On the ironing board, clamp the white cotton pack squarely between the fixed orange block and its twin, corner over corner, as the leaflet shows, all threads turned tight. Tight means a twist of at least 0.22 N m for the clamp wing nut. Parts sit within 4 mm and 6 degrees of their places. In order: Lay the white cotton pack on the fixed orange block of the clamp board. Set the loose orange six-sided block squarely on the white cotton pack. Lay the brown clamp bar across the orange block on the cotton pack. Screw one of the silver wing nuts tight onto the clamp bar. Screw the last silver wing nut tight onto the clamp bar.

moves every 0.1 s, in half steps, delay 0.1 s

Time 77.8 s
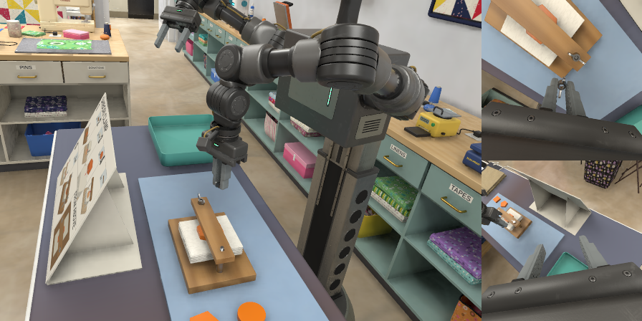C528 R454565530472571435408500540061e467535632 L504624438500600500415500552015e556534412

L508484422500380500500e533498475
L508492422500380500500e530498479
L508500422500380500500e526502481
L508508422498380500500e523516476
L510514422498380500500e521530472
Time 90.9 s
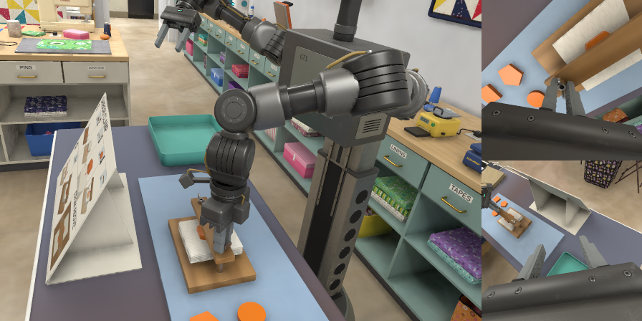C528 R454565530472571435408500540061e468535632 L507634397500600500566500575015e565542402

L500500500500622498500
L500500500500622500500
L500500500500620498500
L500500500500596498500
L500500500500552498500
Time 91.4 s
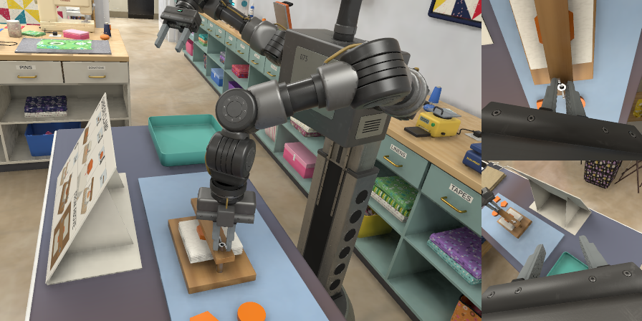C528 R454565530472571435408500540061e468535632 L507634397500600500600500491015e564539404

L500500500500516500500
hold
hold
L500500500500488500532
L500500500500470500500
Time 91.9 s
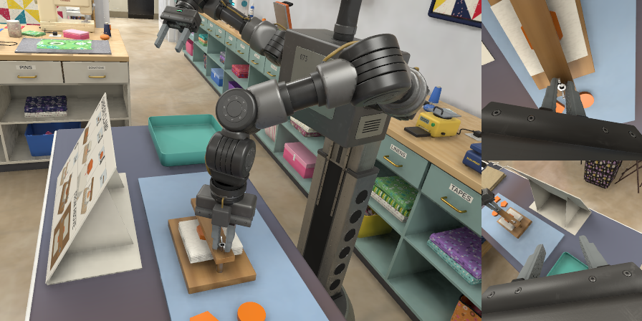C528 R454565530472571435408500540061e468535632 L507634397500600500598500478015e564538405

L500498500500434500500
L500498500500400500500
L502498500500380502500
L500498500500376502500
L502498500500374502500
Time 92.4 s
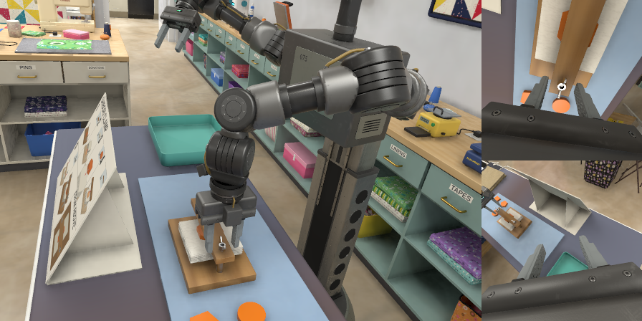C528 R454565530472571435408500540061e468535632 L507634397500600500582500557047e565542402

L500498500500374502500
L500500500500374500500
L500500500500376500500e500508498
L500500500500376500500
L500498500500376502500e498494502
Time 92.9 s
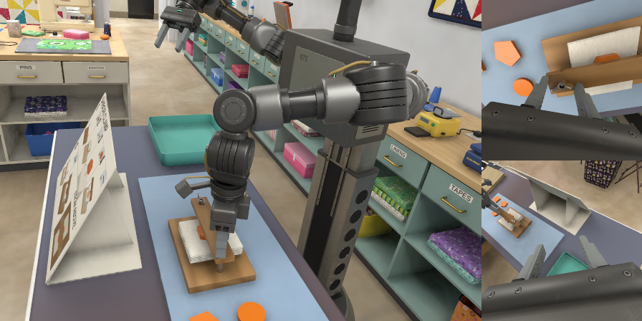C528 R454565530472571435408500540061e468535632 L507633397500600500487500599047e566547400

L502500500500374502500
L500500500500374502500e500492502
L500500500500376500500
L500498500500376500500e496494504
L502500500500374500500
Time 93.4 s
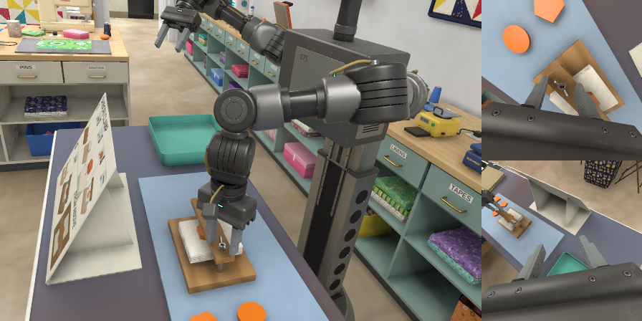C528 R454565530472571435408500540061e468535632 L507633397500600500411500545047e566546400

L500500500500376500500e500496502
L500500500500374500500
L500500500500374500500e496494504
L502500500500374502500
L500500500500374502500e502496500
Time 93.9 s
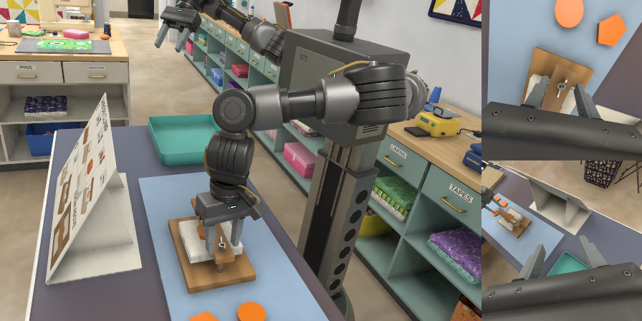C528 R454565530472571435408500540061e468535632 L507634397501600500418500443047e565547400

L500500500500376500500e500496502
L500498502500376500500e496494504
L500498502500376500500e500500500
L502500500500374500500e502502498
L500500498500374502500
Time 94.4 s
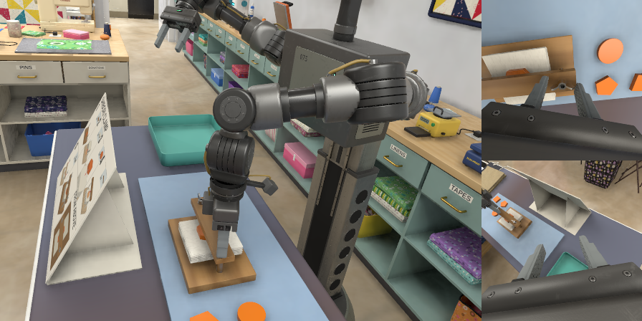C528 R454565530472571435408500540061e468535632 L507633397500600500512500401047e566546401

L500500498500378502500e502502498
L500502500500392500500
L500500502500408500500
L500500502500420500500e504532490
L502500500500448500500
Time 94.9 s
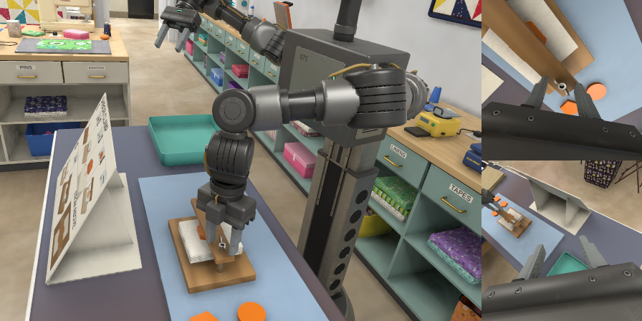C528 R454565530472571435408500540061e468535632 L507633397500600500587500451047e566548400

L502500500500476500500
hold
hold
hold
L500500500500502500460
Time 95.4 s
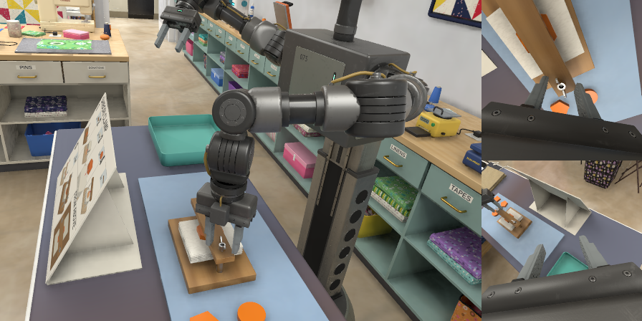C528 R454565530472571435408500540061e468535632 L507633397500600500594500466047e566551399

L500500498500502500460
L500500498500500500460
L500500500500500500472
hold
hold
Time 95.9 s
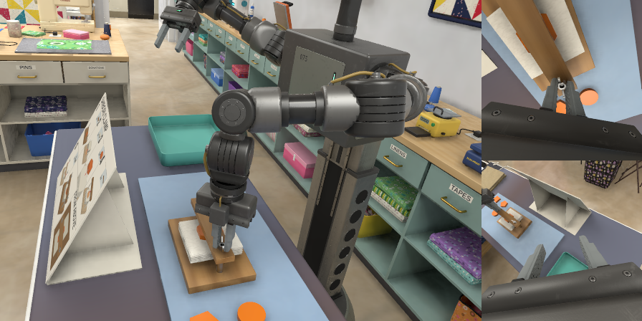C528 R454565530472571435408500540061e468535632 L507633397500600500594500466014e566551399

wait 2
L500500502500522500500e502488502
L500500502500568500500e498464510
L502500502500606500500
L502500500500624498500
L502500500500626498500
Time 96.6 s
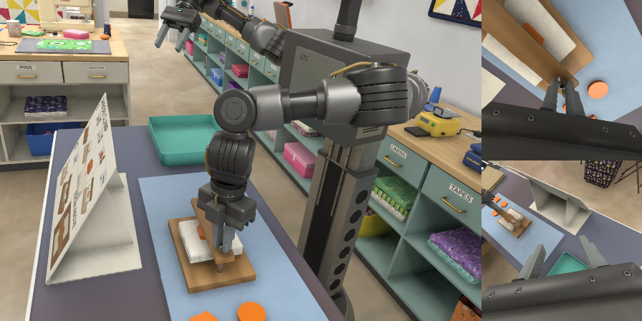C528 R454565530472571435408500540061e467535632 L507633397499600500573500432014e566546400

L502500500500626498500e494476512
L502500500500626498500
L502500500500626498500e496490506
L502500500500628498500
L502500500500626500500e500504498
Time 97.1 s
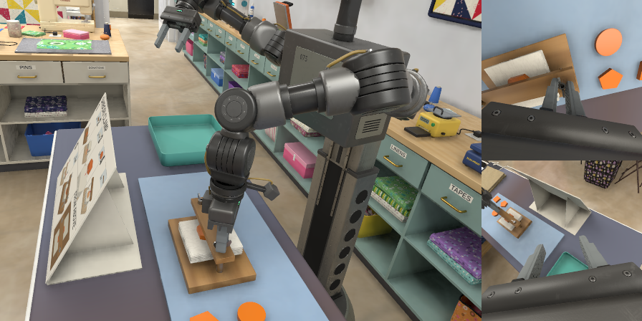C528 R454565530472571435408500540061e467535632 L507633397500600500463500407014e565542402

L502500500498612500500
L502500500498580500500
L502500500498554500500e498502500
L502500500500544500500
L502500500500542500500e500510496
